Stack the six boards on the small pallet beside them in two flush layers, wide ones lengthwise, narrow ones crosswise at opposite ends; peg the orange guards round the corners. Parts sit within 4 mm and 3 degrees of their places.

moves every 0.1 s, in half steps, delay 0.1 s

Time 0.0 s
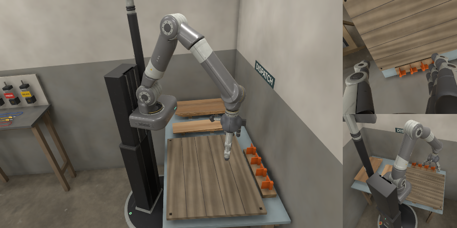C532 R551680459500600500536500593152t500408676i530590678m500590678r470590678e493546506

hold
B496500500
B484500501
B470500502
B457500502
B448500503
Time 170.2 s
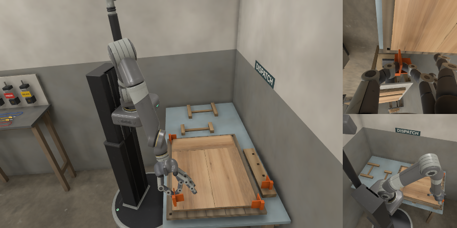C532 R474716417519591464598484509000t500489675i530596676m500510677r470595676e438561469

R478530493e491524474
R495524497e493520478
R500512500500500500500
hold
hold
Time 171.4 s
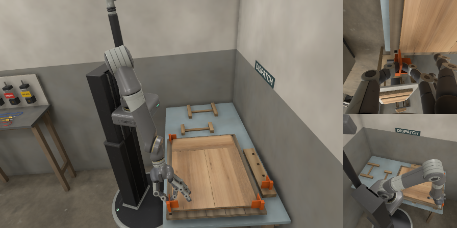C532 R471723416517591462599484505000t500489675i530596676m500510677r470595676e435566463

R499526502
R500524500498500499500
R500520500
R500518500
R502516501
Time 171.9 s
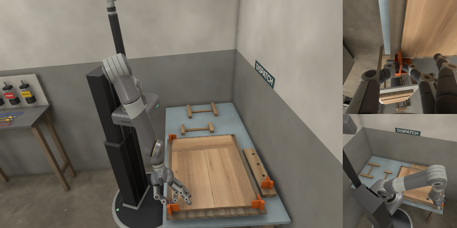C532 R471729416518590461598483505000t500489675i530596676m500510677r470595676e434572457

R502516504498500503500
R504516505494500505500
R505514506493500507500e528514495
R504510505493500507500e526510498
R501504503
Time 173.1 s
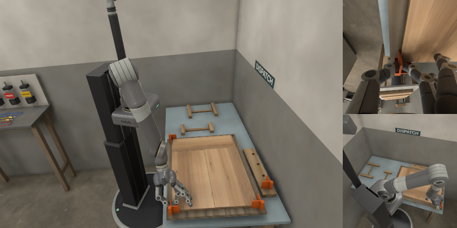C532 R472733417513589456599489506001t500487675i530596676m500512678r470595676e440576456

Rt500496499m500503499
Rt500492500i500508496m500508500r500509496
R500500500t500489500i500517490m500511500r500517491
Rt500491501i500517490m500508501r500521487
Rt500495501i500516489m500504500r500518487
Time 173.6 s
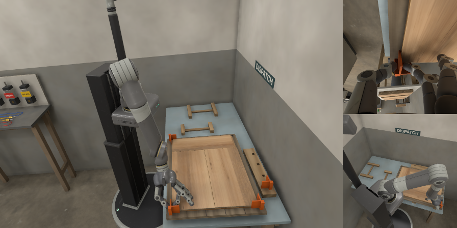C532 R472733417513589456599489506022t500477675i530611668m500522678r470612667e440576456

Ri500514489r500512491
Ri500511491r500509493
R500496500r500506495
R501488506i500504497
R500474514
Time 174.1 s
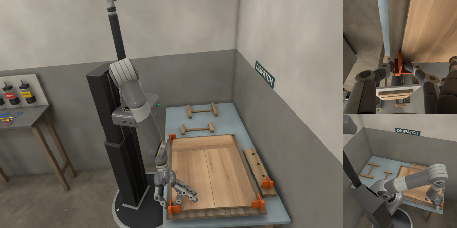C532 R472732418513589456599489506024t500476676i530624658m500522678r470623659e440575457

R500454517r500503497
R500432517
R517426514500494500500e506434562
R549436514500482500500e515448556
R584460516502468501500e529472539
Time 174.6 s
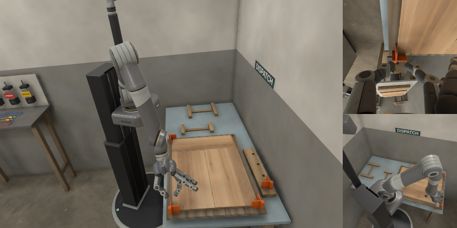C532 R477716422516589457599488512024t500476676i530625657m500522678r470622659e442560470

R609486518501458503500e538498516
R621502522500454500500
R623506521500454500500
R623506521500452500500
R625506522500452500500
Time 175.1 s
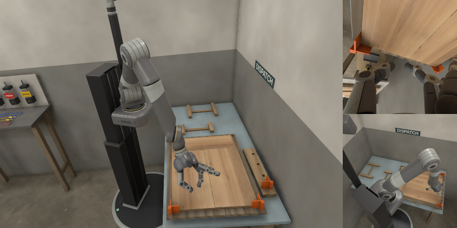C532 R510715428531589468585490552024t500476676i530625657m500522678r470622659e454563472

R622506523503452499500
R623504521501452498500
R623504521500454500500
R623506521500454500500
R625506522500452500500
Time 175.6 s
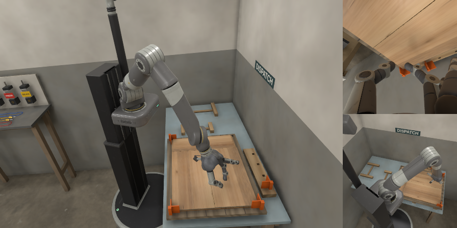C532 R545717435541590485553490584024t500476676i530625657m500522678r470622659e469572471

R623506521501452498500e548552489
R622504520501454498500e550558491
R623504521500454500500
R616504518500458500500
R602506517501462498500
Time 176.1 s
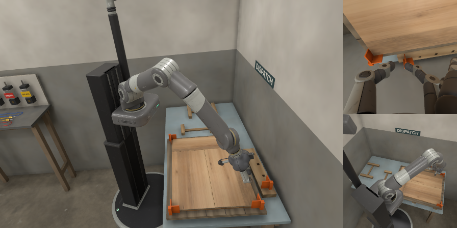C532 R578718441542590504511490599024t500476676i530625657m500522678r470622659e483589470

R580512514499470497500
R555524508498480499500
R533528505499490497500
R513526502499496497500
R501516498
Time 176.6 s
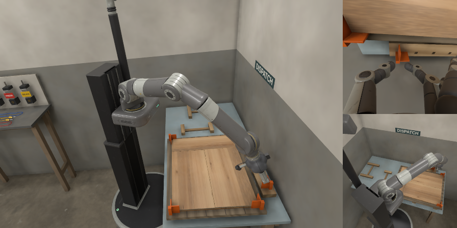C532 R592724444541590512494490599024t500476676i530625657m500522678r470622659e491604469

R498506499
hold
hold
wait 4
R503508502t500503499m500497499r500502498
R508518503t500510497i500497503m500486496r500499500
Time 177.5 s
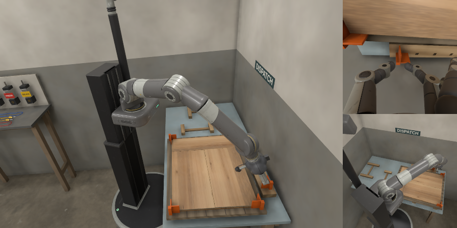C532 R592725443542590512494490599024t500476676i530625657m500522678r470622659e491605469

R514532505t500504499i500499500m500495499r500502498
R520542506t500510497i500497503m500485495r500501499
R522544507t500497501i500502498m500505502
R520538506r500505496
R514528505t500495502
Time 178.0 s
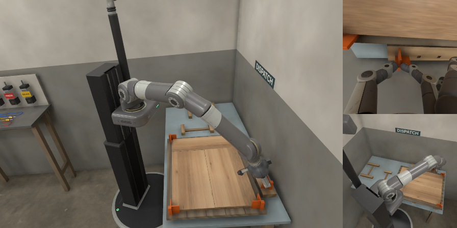C532 R597735445542590512494490599007t500482674i530623658m500512675r470619662e495615470

R508520503i500503497
R503510502m500502501r500503497
hold
Rr500501499
hold
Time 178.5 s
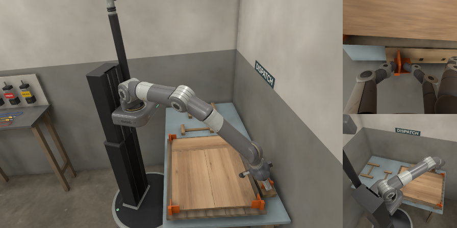C532 R598739445542590512494490599018t500479676i530622659m500519678r470625657e496618470

Rt500504500i500502498m500496500
Rt500505500m500495500
Rm500495500
Rt500505500i500503497m500495500
Rt500505500m500495500
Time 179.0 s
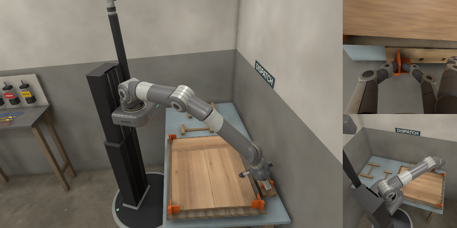C532 R598739445542590512494490599008t500483676i530621660m500514678r470625657e496618470

Rt500505500m500495500
Rt500505500m500495500
Rt500504498m500492496r500499501
Rt500514493i500500499m500476487r500495505
Rt500524487i500497503m500463477r500493506
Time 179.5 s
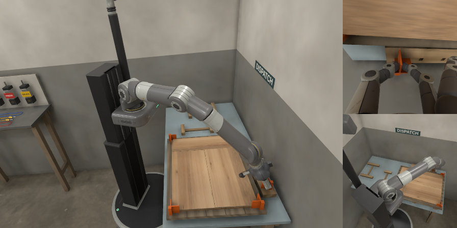C532 R598739445542590512494490599000t500487676i530620661m500510678r470624658e496618470

Rt500527485i500494505m500460474r500493506
Ri500493505r500490507
Ri500493505r500493505
Ri500494504r500495504
Ri500494504
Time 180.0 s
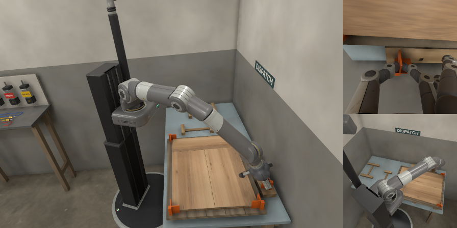C532 R598739445542590512494490599000t500488675i530610669m500510677r470608671e496618470

R500498500i500494504r500501499
R500488500
R500476500i500496502r500499501
R500460500i500498501r500496502
R500444500
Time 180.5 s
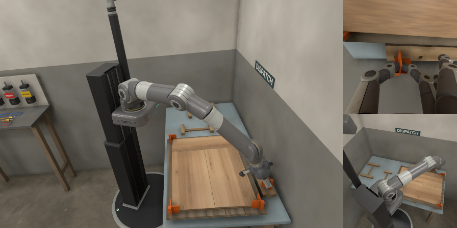C532 R598734445542590511494490599000t500488675i530603673m500510677r470607671e496614470

R499424502502502501500i500497501r500498501
R494412508501508503500r500496502e494426523
R480428530500528507500e503404553
R466454554502552511500i500496502
R456478564504566515500i500495502r500497502
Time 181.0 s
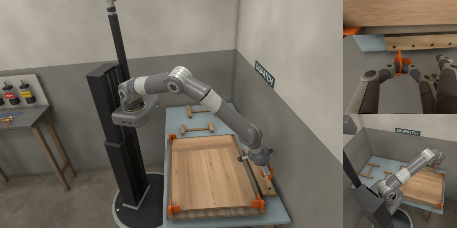C532 R594715452540592504516489598000t500488675i530600674m500510677r470601674e495592481

R452492564506570516500
R451498566507574514500
R447498570510578514500i500498501r500500499
R445496577513582513500
R441496579515586513500e520482627
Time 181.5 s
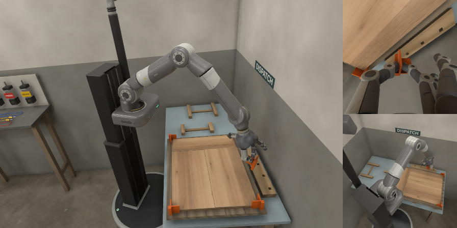C532 R580714470525596489578487562000t500488675i530595676m500509677r470599675e502578512

R441498579517588511500r500496501
R446498579516590508500
R451500578514590505500
R460500577512590501500
R467500577508592498500
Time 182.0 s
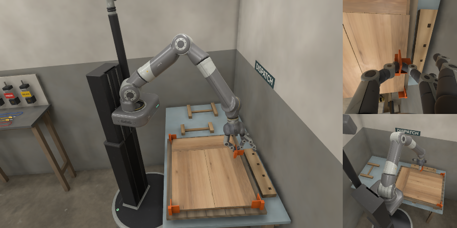C532 R565713491511599489597487480000t500488675i530594677m500510677r470595675e502574540

R474500574506592499500
R482500572503590499500e494532612
R492502569499590502500e496546613
R500502568498590503500e497556604
R507502565497590505500
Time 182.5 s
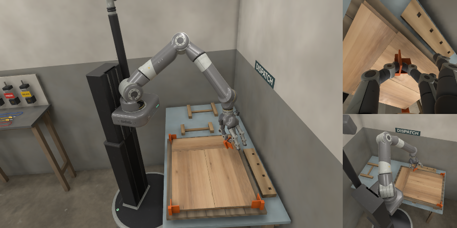C532 R561713511500599485546487412000t500488675i530594677m500510677r470595675e500584569

R513502562497590508500
R522502561498590511500
R528504558499590512500
R532504553503590514500
R534504552506590516500
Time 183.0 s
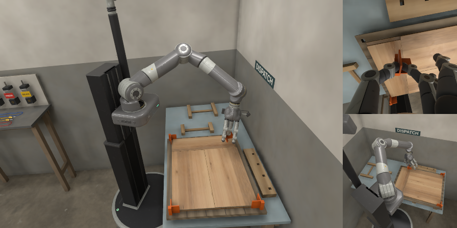C532 R567713528479598493464485408000t500488675i530594677m500510677r470595675e505603579

R537504549510590514500
R535504548513588513500e532546457
R533502547515588510500e525538464
R532502546514584507500
R528502541514572505500
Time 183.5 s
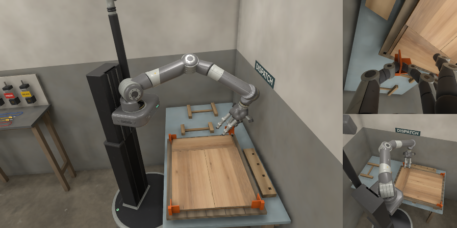C532 R576714543474594523409484463000t500488675i530594677m500510677r470595675e512615570

R522508532513558502500
R514520519510542500500
R509528508506526499500
R505528503503512499500
R500522500
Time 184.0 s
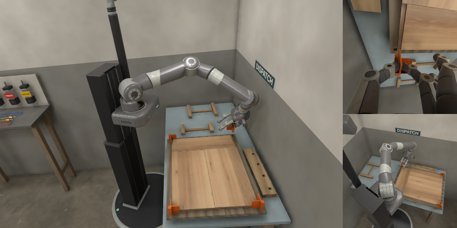C532 R580720549483591537401484496000t500488675i530594677m500510677r470595675e513619570

hold
R500502500
hold
hold
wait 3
R499508497503500499500
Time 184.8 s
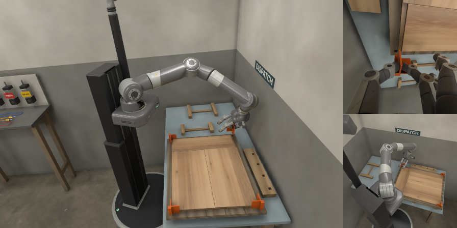C532 R580721549484591537401484495000t500488675i530594677m500510677r470595675e513620570

R499516497
R499522497503500499500
R500526500503500499500
R498524499
R499520497
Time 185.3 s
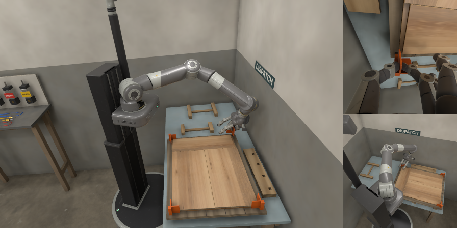C532 R580727549484591539401484495000t500488675i530594677m500510677r470595675e514623568

R499518497
R498518499e501518503
R497516498502500497500
R495514497506500495500
R495512494507500493500
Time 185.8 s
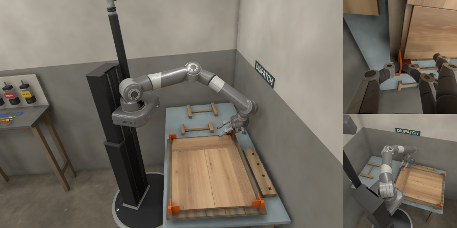C532 R579732548485590540401486495000t500488675i530594677m500510677r470595675e515626568

R496510495507500493500
hold
R498502499
hold
hold
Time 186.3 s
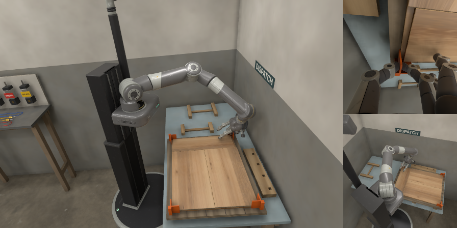C532 R579733547488589544401490494000t500488675i530594677m500510678r470595675e515626567

Rt500513494m500478490
Rt500501500m500499500
Rt500498500m500501500
Rt500497500m500502500
Rt500497499m500503499
Rt500492500i500509496m500508500r500508496
Rt500481500i500517491m500517500r500515492
Rt500475501i500517491m500524501r500522488
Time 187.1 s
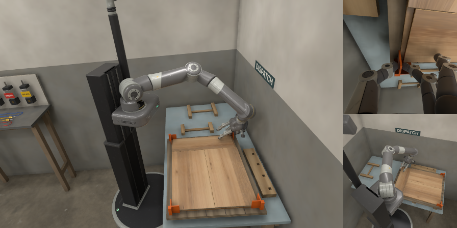C532 R579733547488589544401490494016t500479675i530602673m500519678r470601672e515626567

Rt500472500i500516489m500527500r500517490
Rt500471500i500513490m500528500r500514490
Rt500471500i500511491m500528500
Rt500473500i500509493m500529500
Rt500471500m500528500r500504497
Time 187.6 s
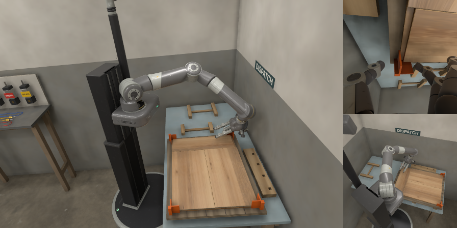C532 R579733547488589544401490494097t500439676i530622659m500560679r470622659e515626567

Rt500470500m500528500
Rt500477500m500522499
Rt500488500
Rt500495500r500502498
Rt500496499
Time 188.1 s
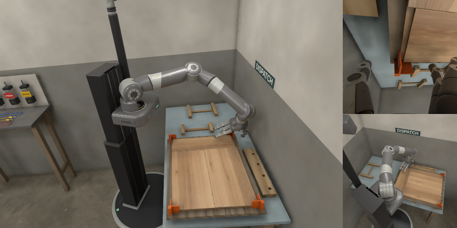C532 R579733547488589544401490494152t500411677i530625657m500591678r470623658e515626567

hold
hold
R500498500
R499496497r500503497
R500486493
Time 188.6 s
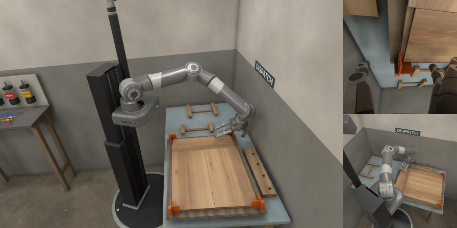C532 R579733547488589544401490494152t500407676i530625657m500591678r470623659e515626567

R500472486
R495454479
R482436473
R470420473
R459410472e483428508
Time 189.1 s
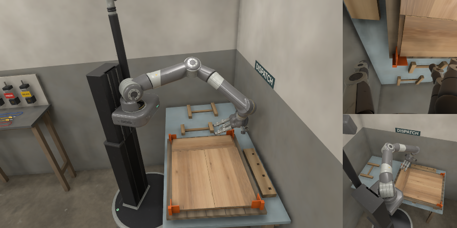C532 R575718541489589544401490495152t500407676i530624657m500591678r470622659e514614566

R458414473e480432508
R464428478
R474448485
R482468490
R491482496
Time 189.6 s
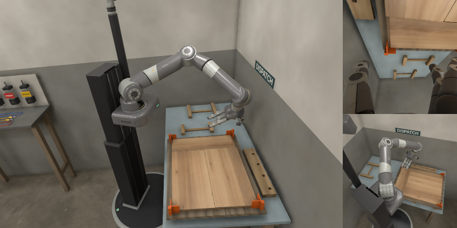C532 R567701536489589544401491495152t500407676i530624657m500591678r470622659e509599568

hold
hold
hold
hold
R498500499
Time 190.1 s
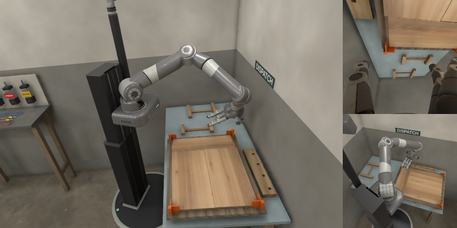C532 R566700536488589544401490494152t500407676i530624657m500591678r470622659e509599567

hold
hold
hold
hold
hold
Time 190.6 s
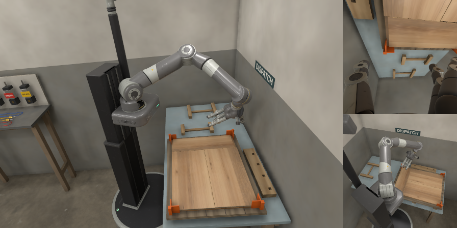C532 R566700536488589544401490494152t500407676i530624657m500591678r470622659e509599567

done
